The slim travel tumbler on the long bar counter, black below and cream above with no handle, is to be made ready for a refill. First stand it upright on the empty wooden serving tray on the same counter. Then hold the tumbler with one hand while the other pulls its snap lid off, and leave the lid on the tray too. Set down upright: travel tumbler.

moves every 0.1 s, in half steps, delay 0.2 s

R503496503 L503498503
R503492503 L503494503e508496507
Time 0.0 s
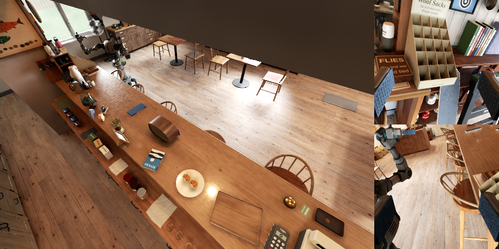C548 R000756999581506442442522422096e000830999 L128748983409507460459477589096e194822994

R503482503e501486498 L503482503e523484519
R502470505e501474496 L504468506e533468526
R504458506e501462498 L504458506e533456528
R503448503e500452500 L505448504e529448527
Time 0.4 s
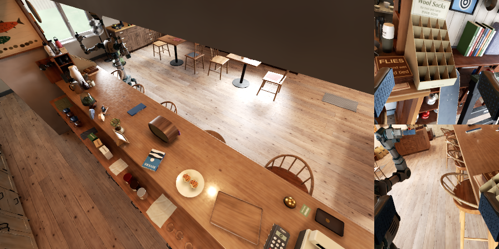C548 R000754999581506442442522422096e000828999 L128746983409507460459477589096e196820996

R503442503e499446502 L504444501e526442524
R504446501e499450502 L502448501e521448520
R502454501e502458501 L504454501e516456516
R502458501e503462499 L504458501e514460515
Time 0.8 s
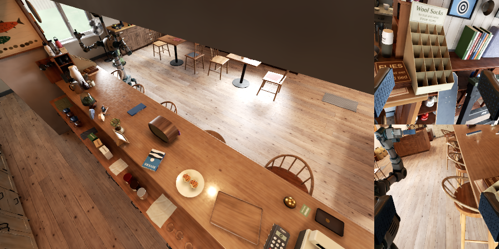C548 R000742999581506442442522421096e000818999 L128734983409507460459477589096e203808999

R502456501e503460499 L502456501e514456515
R502454501e500456500 L501454503e514454515
R501456503e500460500 L503458503e512458515
R503460503e503464499 L504460501e512460515
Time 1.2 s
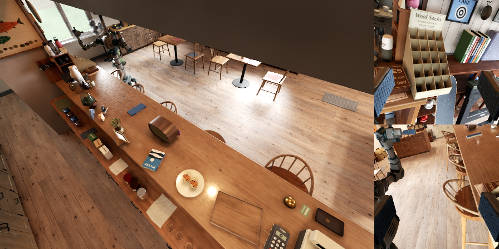C548 R000733999581506442442522421096e000808999 L128725983409507460460477589096e206797999

R502456501e501460498 L502458501e514454515
R502458501e501462498 L502460501e516456516
R501466503e503470497 L504468501e515464518
R503480503e506484494 L504478501e518474521
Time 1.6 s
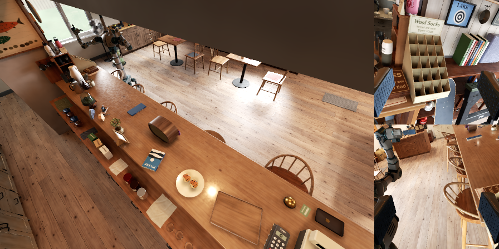C548 R000724999581506442442522421096e000799999 L128716983409507460460477589096e209787999

R504492501 Le515484518
hold
hold
hold
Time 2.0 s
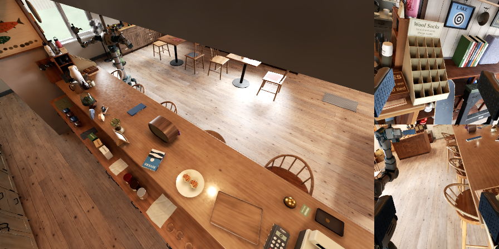C548 R000721999581506442442522422096e000795999 L128713983409507460459477589096e213780999

hold
B500502498
B498511488
B495525473
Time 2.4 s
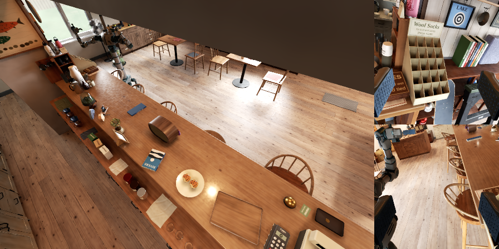C548 R000721999581506442442522422096e000795999 L128713983409507460460477589096e213780999

B493539459
B492550448
B491557440
B491558438
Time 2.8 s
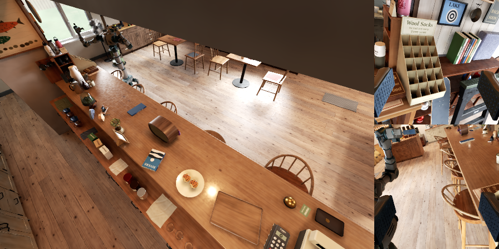C548 R000722999577505436437523426096e000794999 L126713981406508467466478591096e218781999

B491555440
B492548447
B493537457
B496524471
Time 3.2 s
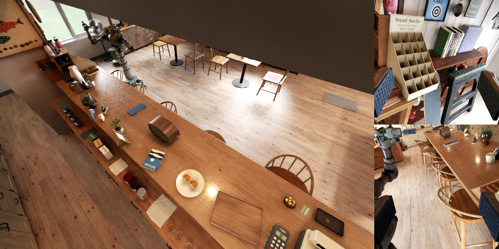C548 R022720999564507423424521439096e000794999 L139713973401506485483477596096e227781981

L478494516 B498511487
B499503495
B498502493
B497506486
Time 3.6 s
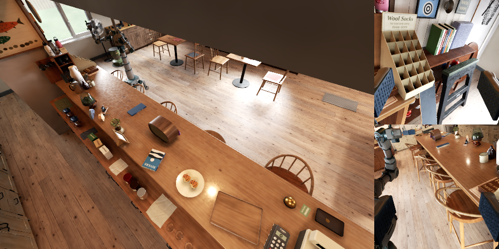C548 R032720999556507417418522446096e006796999 L140714968400506494493477597096e227780968

B496510480
B494513473
B492515467
B491516461
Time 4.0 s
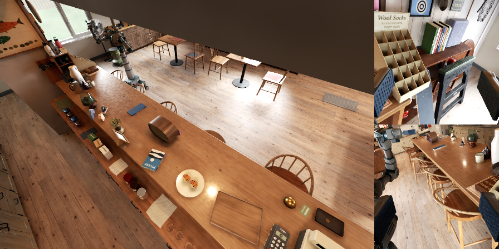C548 R029722999553506415417523449096e010795999 L133713971400507498496478597096e225780965

B491518456
B490519450
B489521445
B488523441
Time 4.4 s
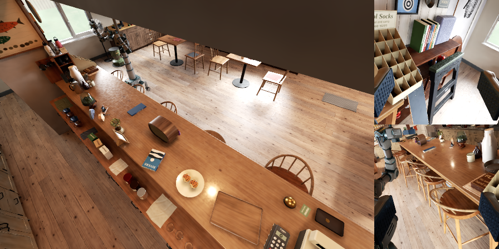C548 R041721999543507410411522460096e025795999 L132713970401507509508477597096e221781955

B487526436
B486528432
B485529428
B485530425
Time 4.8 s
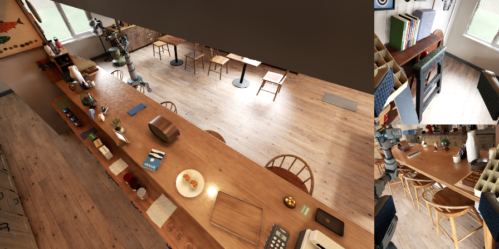C548 R056721999523506403405522479096e050795999 L122713973405507530527478593096e209781941

B484532422
B484533420
B484534418
B483534417
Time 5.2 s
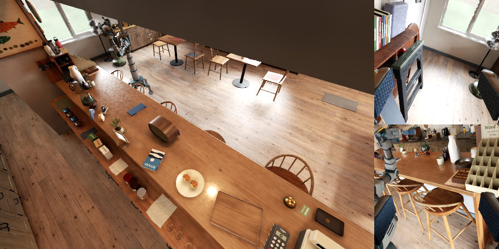C548 R080721999500506400402522501096e086795999 L114713977414507551548477585096e191781927

B483534416
B483534416
B483535416
B484535416
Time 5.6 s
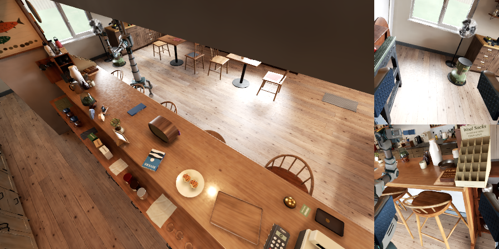C548 R110721999475506403406522526096e129795999 L107713984430507571568477570096e168781916

B484534417
B484533419
B484532421
B485531423
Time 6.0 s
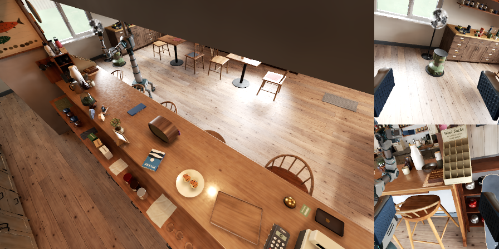C548 R141721999451506413416522549096e174795999 L101713993450507586584477550096e143781911

B485530426
B485529429
B486527433
B487526438
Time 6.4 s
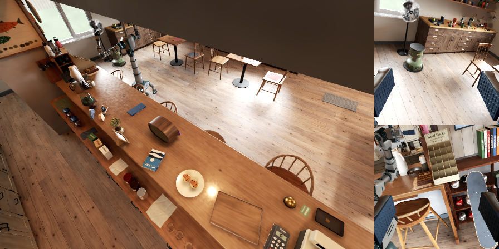C548 R169721999432506427429522567096e212795999 L097713999471507596593477529096e119780913

B488524442
B489522446
B490519452
B491517457
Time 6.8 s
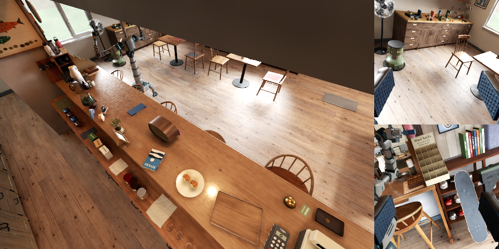C548 R191721999420506440443522579096e241795999 L096713999490507599597477512096e100780919

B492515463
B493513469
B495510475
B496507481
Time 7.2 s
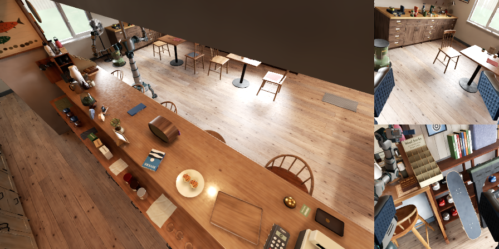C548 R204721999413506451453522586096e259795999 L096713999502507600597477499096e088780924

B497505487
B499503493
hold
R504498501
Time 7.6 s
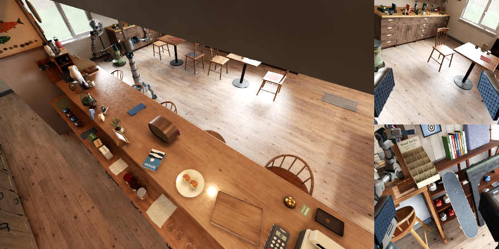C548 R209721999411507455458522588096e266795999 L096713999507507600597477494096e083780928

hold
hold
hold
hold
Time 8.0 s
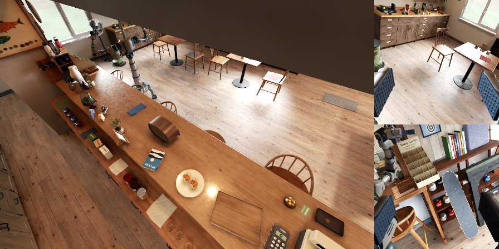C548 R209721999411506456458522588096e266795999 L096713999508507599597477494096e082780928

hold
L494504481498496499496
L487512464496492499500
L478520442494486498500
L470526422492482497500e533522446
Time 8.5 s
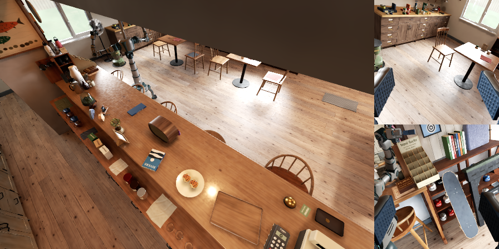C548 R209721999411506456458522588096e266795999 L096714999506507600597477496093e083781926

L463532411489480496500e532530456
L460536408489478496500e526538475
L458538407486478497500e520538486
L458538405486478497500e515536493
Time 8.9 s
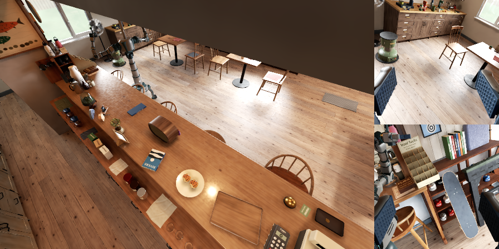C548 R210721999411506456458522588096e266795999 L089720999494513599596475509092e090786916

L458536405487476495500
L460536406487476495500
L461536404486476497500
L459536404486476497500e521516482
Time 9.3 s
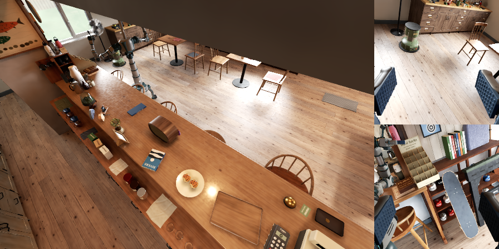C548 R209721999411506456458522588096e266795999 L080728980478521595593474527092e093795914

L458536405487476495500e534512463
L458536405487476495500e544508452
L461538404487476495500e549508449
L461536404487476495500e548506453
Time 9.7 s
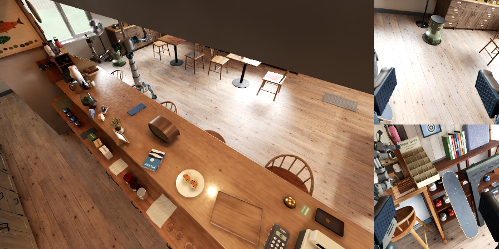C548 R209721999411506456458522588096e266795999 L071737960463529588586474545092e098800910

L459536404487476495500e547502455
L459536404487476495500e548500457
L459536404487474495500e550498460
L459536404488474498500e551496462
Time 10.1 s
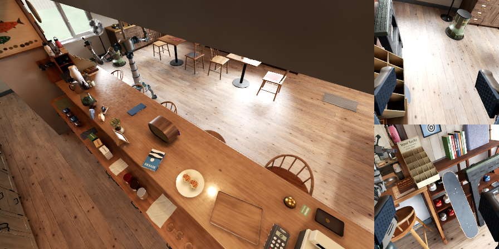C548 R209721999411506456458522588096e266795999 L062745939450538578576476561092e109801900

L462538402488476498500e542496470
L462538402487476495500e525496481
L459538404487474495500
L459536404489474496500
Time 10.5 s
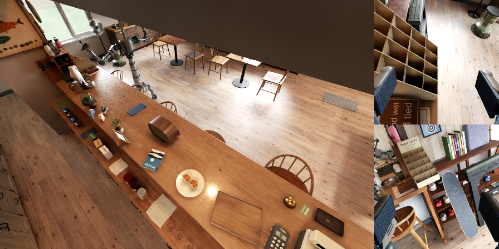C548 R209721999411506456458522588096e266795999 L053753919438545564564481575092e119801892

L462538402489474496500
L462538402488474498500
L462536402488474498500
L463538403487474495500
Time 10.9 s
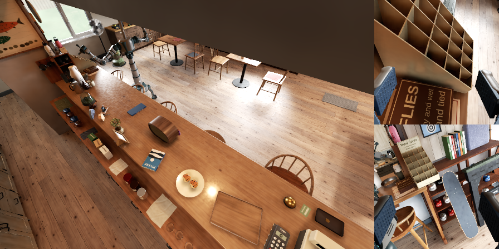C548 R209721999411506456458522588096e266795999 L043762898430552549549485586092e121800890

L463538403487474495500
L463536405488474498500
L464534407488476498500
L468532415489478496500
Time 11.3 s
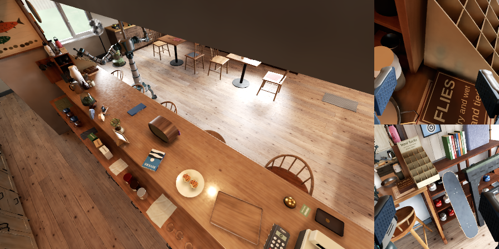C548 R209721999411506456458522588096e266795999 L035770877425558531533492594092e121797889

L478522435490482499500
L487514458494486500500
L492508474
L495506484496494499500
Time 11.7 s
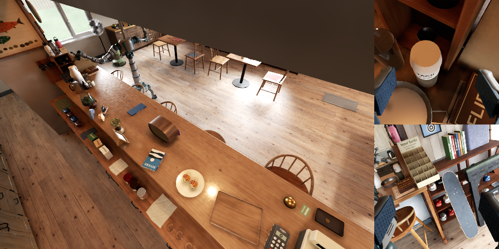C548 R209721999411506456458522588096e266795999 L027777860422561516519498598092e120793888

L499500491
L503498497
hold
hold
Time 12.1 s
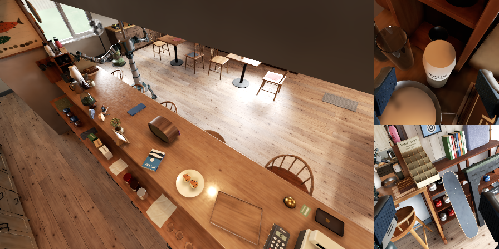C548 R209721999411507456458522588096e266795999 L025779856422562511514500599092e119792888

hold
hold
L504494501
L506492502
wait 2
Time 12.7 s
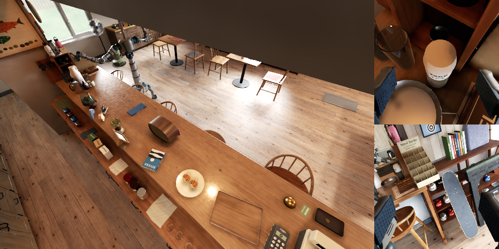C548 R209721999411507456458522588096e266795999 L026779856422562511514500599092e120792888

L504496499
hold
L500504500
L492522504
L485542507
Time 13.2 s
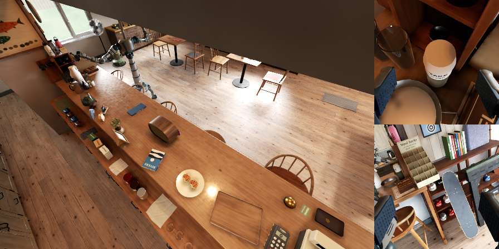C548 R209721999411507456458522588096e266795999 L026778856422562511514500599092e120792888

L476560509
L469572510501500503500
L469574510
L471570509
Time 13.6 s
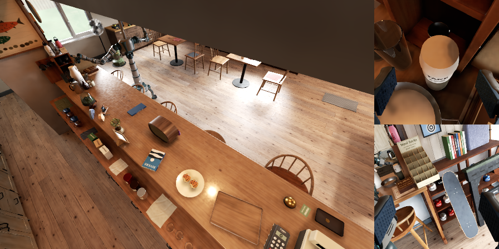C548 R209721999411507456458522588096e266795999 L022788857422562511514500599092e120795889

L474556508
L477544507
L477538505
L477534505
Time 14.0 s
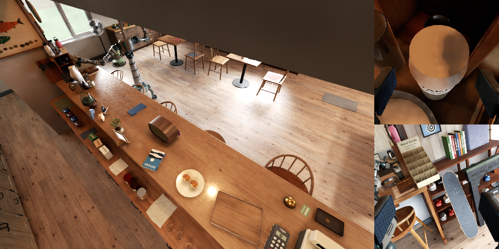C548 R209721999411507456458522588096e266795999 L014805859422562511514500599092e120800891

L480528504
L484520503
hold
hold
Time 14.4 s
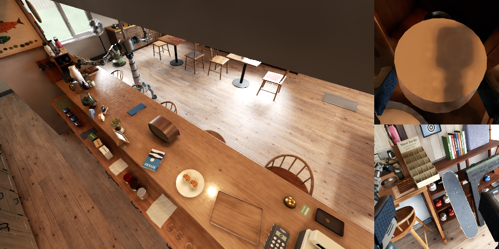C548 R209721999411507456458522588096e266795999 L008813860422561511514500599092e118800892

hold
hold
L504496501500500500460
L502496501500500500460
L503496499500500500460
